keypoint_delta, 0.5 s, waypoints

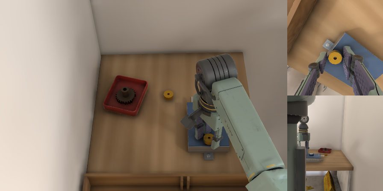R 110 932 602, 0 100 0, -56 0 83, 34. Camera 992, -5 78 62, 100 6 0

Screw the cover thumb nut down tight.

R500500500485500530516500468
